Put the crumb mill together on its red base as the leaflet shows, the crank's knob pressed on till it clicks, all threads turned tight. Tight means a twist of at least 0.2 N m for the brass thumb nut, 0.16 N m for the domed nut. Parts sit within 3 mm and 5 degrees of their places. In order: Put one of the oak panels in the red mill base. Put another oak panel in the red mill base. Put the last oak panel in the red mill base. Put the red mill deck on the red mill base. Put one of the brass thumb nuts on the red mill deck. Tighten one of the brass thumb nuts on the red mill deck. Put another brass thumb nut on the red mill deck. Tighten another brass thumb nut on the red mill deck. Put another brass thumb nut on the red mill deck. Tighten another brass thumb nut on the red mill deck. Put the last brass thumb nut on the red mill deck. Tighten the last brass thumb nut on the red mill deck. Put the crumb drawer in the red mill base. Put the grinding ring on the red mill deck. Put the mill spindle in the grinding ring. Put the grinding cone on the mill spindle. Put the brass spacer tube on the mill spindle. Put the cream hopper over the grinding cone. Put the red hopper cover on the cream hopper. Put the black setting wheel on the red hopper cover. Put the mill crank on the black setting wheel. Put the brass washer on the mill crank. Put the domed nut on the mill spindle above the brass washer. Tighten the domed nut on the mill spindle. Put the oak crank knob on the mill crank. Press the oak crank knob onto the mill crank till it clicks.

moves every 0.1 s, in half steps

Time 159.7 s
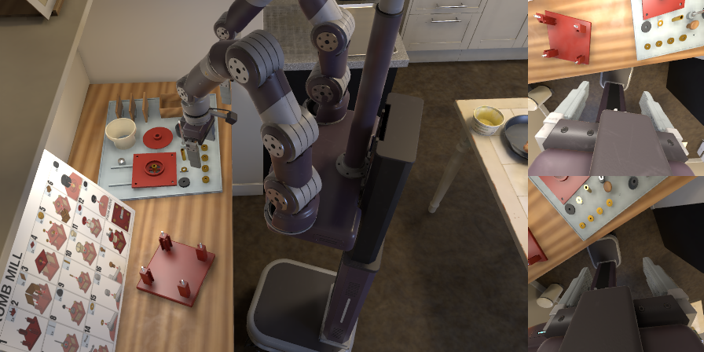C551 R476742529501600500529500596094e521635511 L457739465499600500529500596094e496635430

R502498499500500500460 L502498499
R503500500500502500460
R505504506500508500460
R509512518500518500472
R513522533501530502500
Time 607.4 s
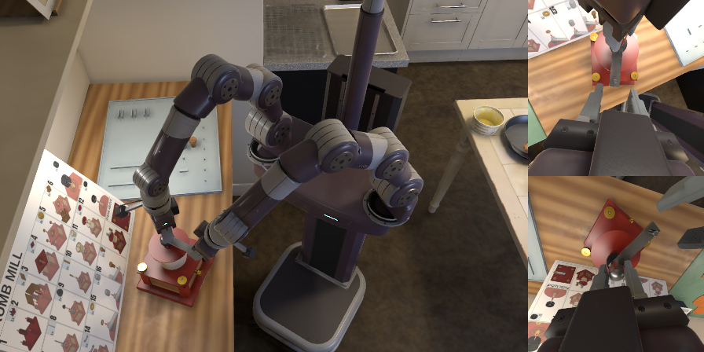C551 R435767415499600500547500411031e474665452 L458763402457587525551500586046e534672410

L500504500500496500500
L498510501500494500500
L495518504498492501500
L491526505498492501500
L488528507500494500500
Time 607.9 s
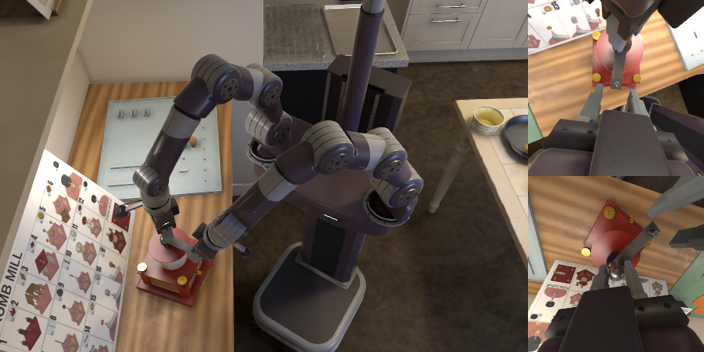C551 R435767415499600500546500411031e474665452 L456767402456587523546500589046e532674410

L488524507
L494516505
L498508504
L501502502
hold
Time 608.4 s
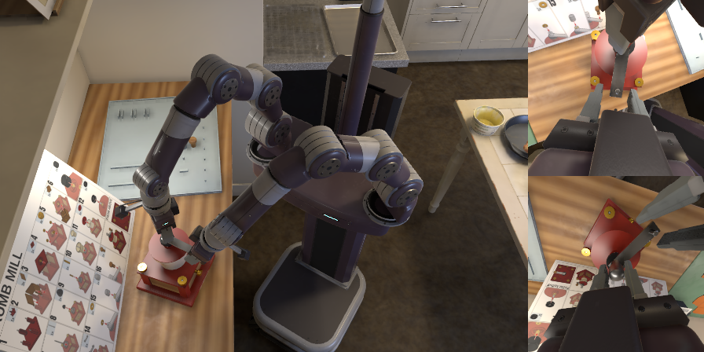C551 R435767415499600500547500411031e474665452 L453772403456587522545500589046e529677410

hold
hold
L503498500501500502460
L503498500501500502460
L503498500500500500462
hold
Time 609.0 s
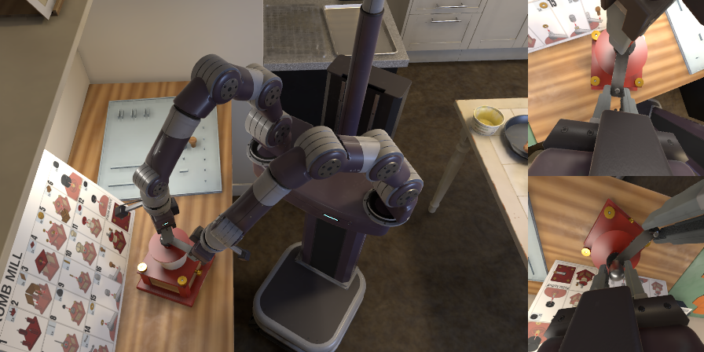C551 R435767415499600500546500411031e474665452 L453772403455587523545500589021e529677410

hold
L503502500
L503506500
L503508500
hold
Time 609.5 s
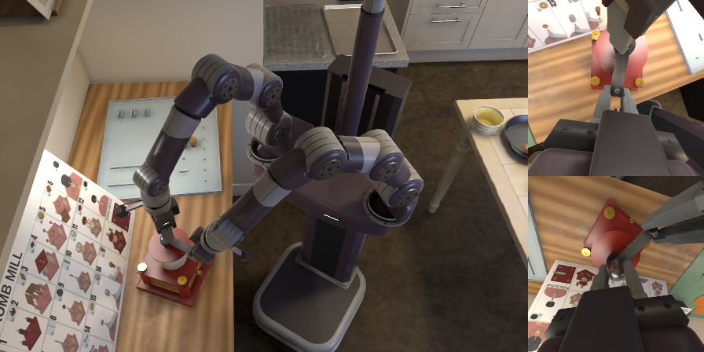C551 R435767415499600500547500411031e474665452 L453772403455586523545500589021e529678409

hold
L502504503
hold
hold
L501504502
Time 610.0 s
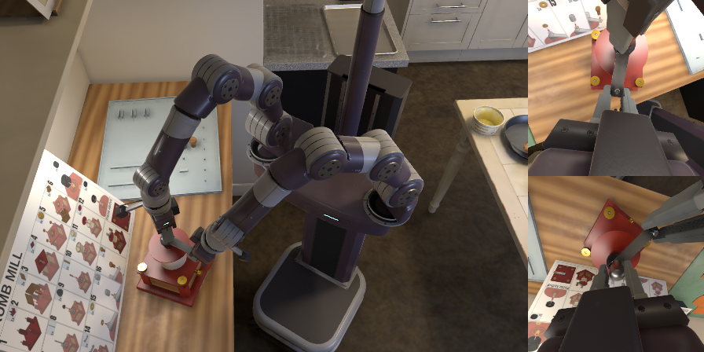C551 R435767415499600500547500411031e474665452 L453773403455586523545500589021e529678410

R501498502500500500495
hold
R501498502500500500495
hold
R501498502500500500495
hold
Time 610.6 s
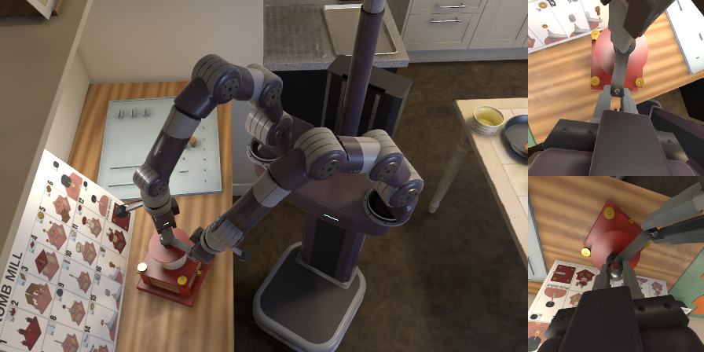C551 R435767414499600500547500411025e474665452 L453773403455586523545500589021e529678410

R501500502500526500500
R501502502499574498500
R501502502499604498500
R501502502499612498500
R500502503499614498500
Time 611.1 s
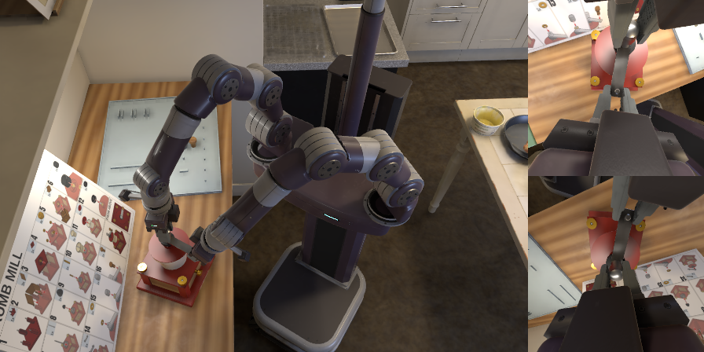C551 R435767414499600500480500402025e474665452 L453773403455586523545500589021e529678410

R500502503499616498500
R500502503500616500500
R500502503502616499500
R500502503500614497500
R500502503499616498500
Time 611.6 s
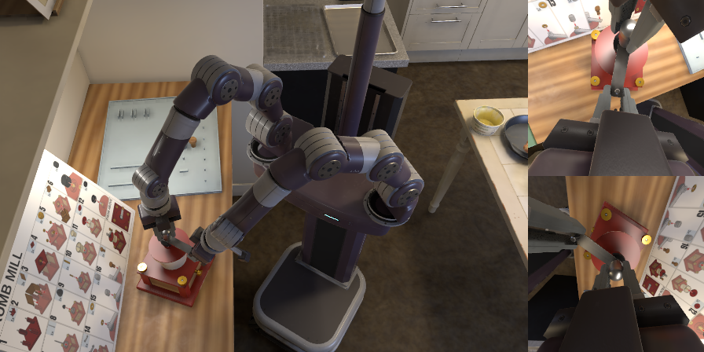C551 R435767415500600500403500474026e473665452 L453773403455586523545500589021e529678410

R501502504500614500500
R500502503500616500500
R501502502500590500500
R498502501500542500500
hold
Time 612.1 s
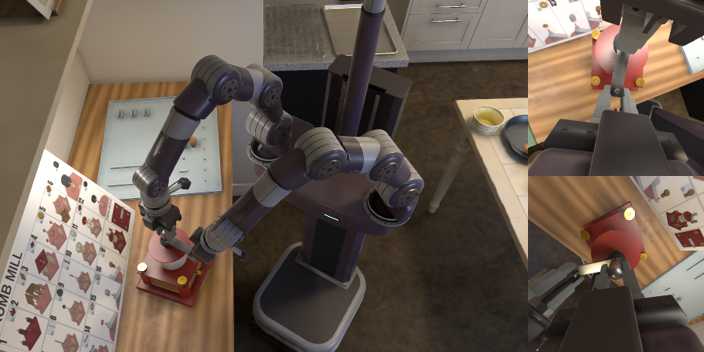C551 R435767415500600501416500554025e473665452 L453773403455587523545500589021e529678410

R498500501
R498500501500502500505
hold
hold
R498500501498520501500
R498500501498536501500
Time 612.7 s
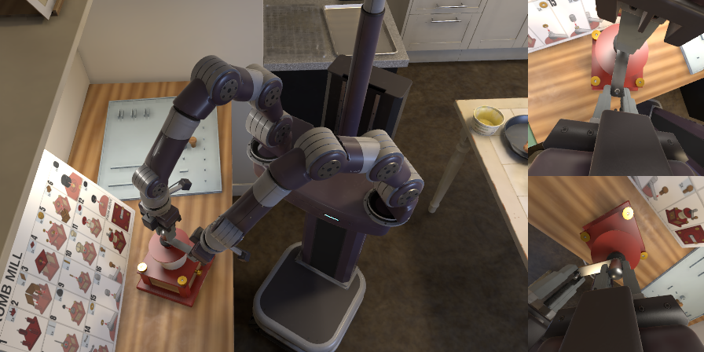C551 R435767415500600501420500560025e473665452 L453773403455587523545500589021e529678410

R498500501500528500500
hold
hold
R500500503498534501490
R500500503497560500500
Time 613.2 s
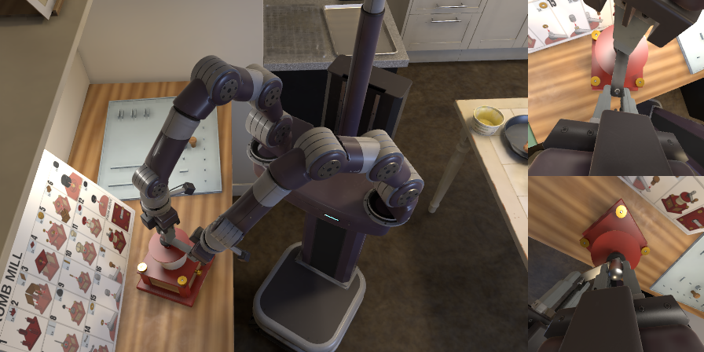C551 R435767415500600501434499575026e473665452 L453773403455587523545500589021e529678410

R498500501499544498500
hold
hold
hold
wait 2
R500500503500504500500
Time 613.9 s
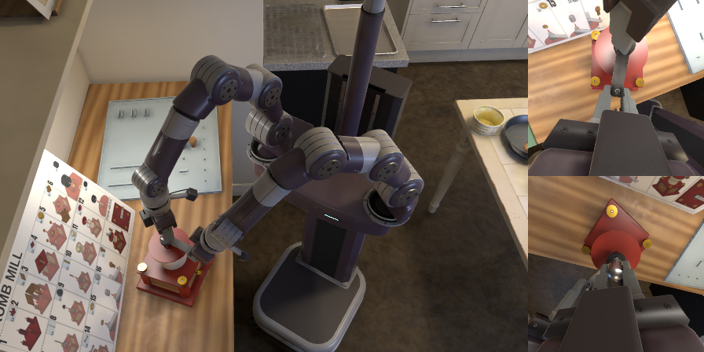C551 R435767415501600500449500586025e473665452 L453773403455587523545500589021e529678410

hold
hold
L504504502500498500525
hold
hold
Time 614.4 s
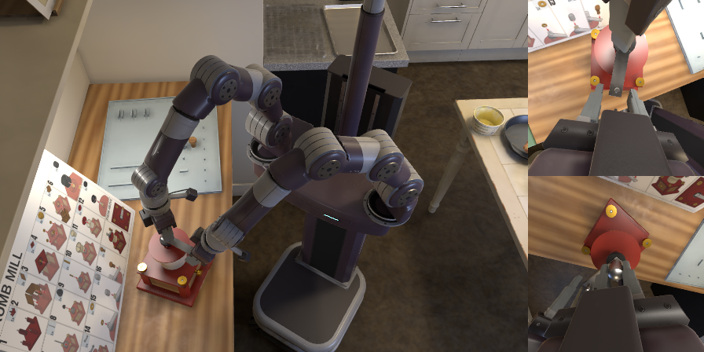C551 R435767415501600500451500587025e473665452 L453773403455587522545500589046e529678410

hold
hold
L504494499
L509486498
L516472495
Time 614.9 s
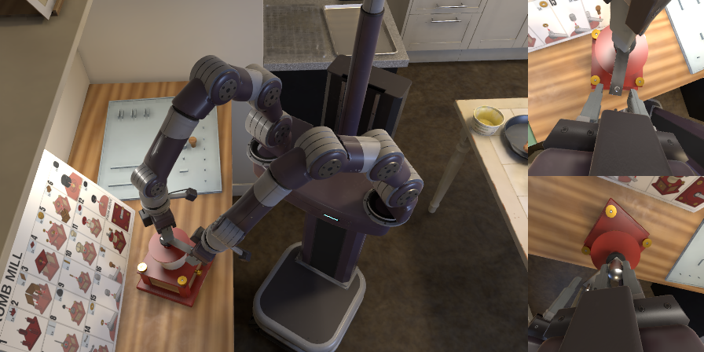C551 R435767415501600500451500587025e473665452 L454772403455586522545500589046e530677410

L524460492499500498500
L539454485497492492500
L554456481494482482500
R501500502500494503500 L561472481492472473500
R501500502500484503500 L565490483489464466500
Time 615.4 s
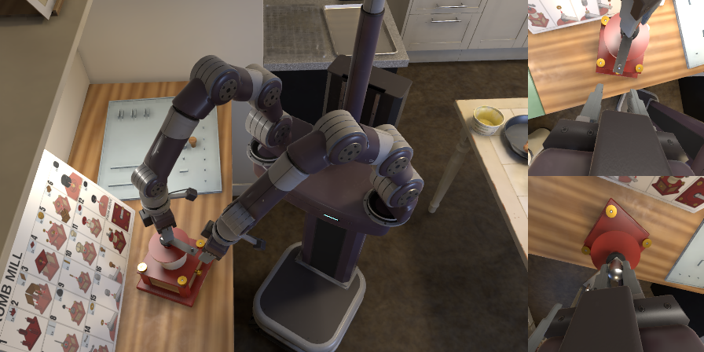C551 R435767415501600500449500586025e473665452 L465762398463592513533499594046e539667412

R500500500501468502500 L566498484491460462500
R500500500501456502500 L569498484494458459500
R500500500501444502500 L578498483498450461500
R501500502500432503500 L588498483499440466500
R501500502500422503500 L601496480502428476500
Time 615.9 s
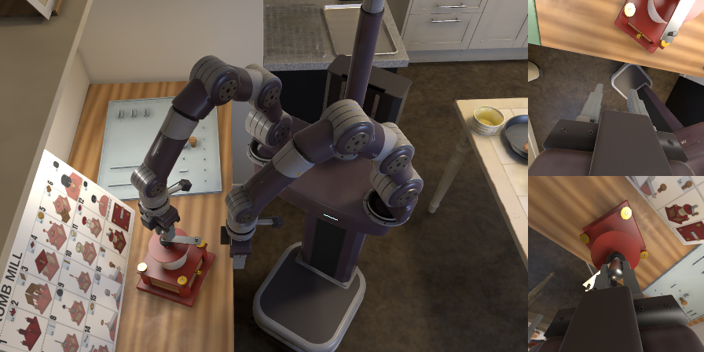C551 R435767415501600501416500554025e473665452 L485761394494600500487499599046e542663415

R500500500500418503500 L610494478502418486500
R502500499501416502500 L610494478502418493500
R502500499501416502500 L599496481500422497500
R503500500500420503500 L582496485499434498500
R503500500498428501500 L563496489499450498500
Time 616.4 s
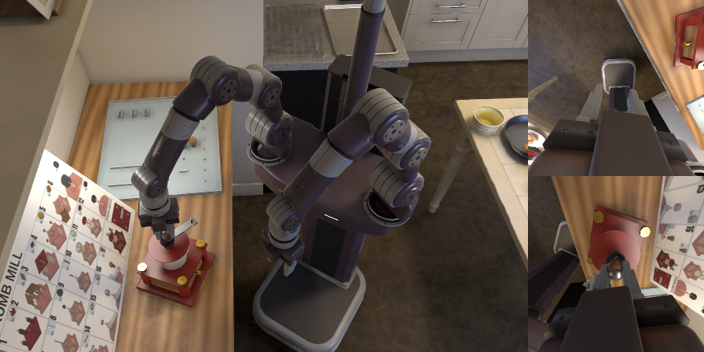C551 R435767415500600501402500479025e473665452 L512760388498600500425499566046e557656415

R501500502500438500500 L538496493500468497500
R500500500500450500500 L520498497500482497500
R500500500500466500500
R503500500498480501500
R503500500498490501500 L503498500
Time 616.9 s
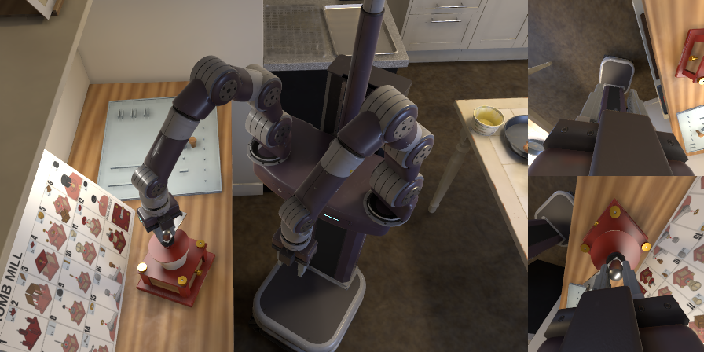C551 R434767415500600501420500441025e473665452 L517760387499600500415500553046e560655416

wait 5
L501500502
hold
hold
hold
R503500500500502500519
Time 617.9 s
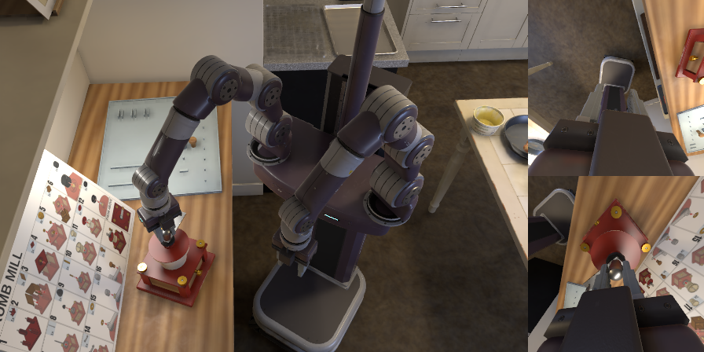C551 R434767415499600501421500439028e473665452 L517760387500600500415500553046e560655416

hold
hold
R501496502498500501500
R501494502
R503490500
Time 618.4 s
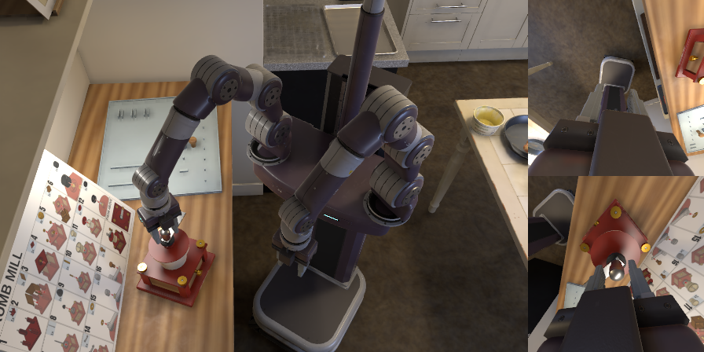C551 R434767415499600500420500439044e474665452 L517760387500600500415500553046e560655416

R503476500
R503460500
R502454522500504500500
R499460554500514500500
R497480584500522500500
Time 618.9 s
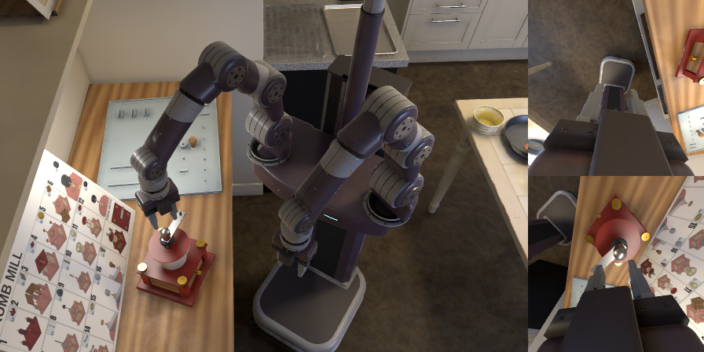C551 R434757422499600500416499445044e478661458 L517760387500600500415500553046e560655416

R491508603502528499500
R489528613502534499500
R487538614502538499500
R488544615502540499500
R487546614501540502500
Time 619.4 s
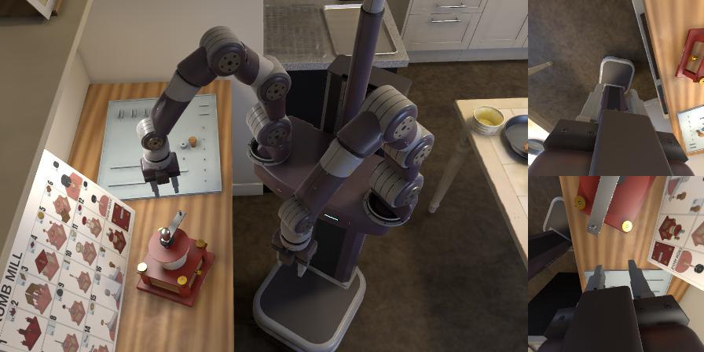C551 R431765449500600499404500472044e477659470 L517760387500600500415500553046e560655416

R487546617501542502500
R488546615503542500500
R490546614503542500500
R491546616504544502500
R494546613504544502500
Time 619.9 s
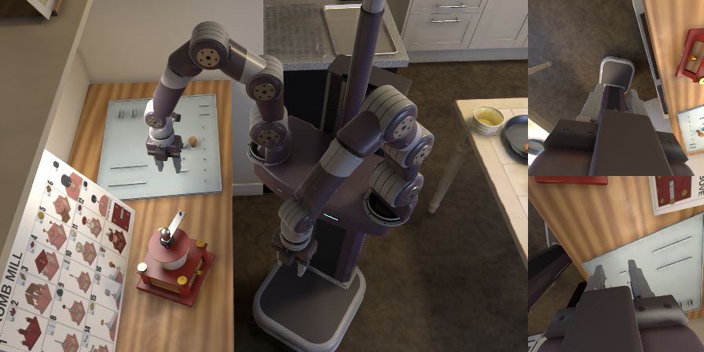C551 R427780484500600499401500516044e468664481 L517760387500600500415500553046e560655416

R495546615503544500500
R501546616503542500500
R505546618503540500500
R510546614503540500500
R514546613503540500500
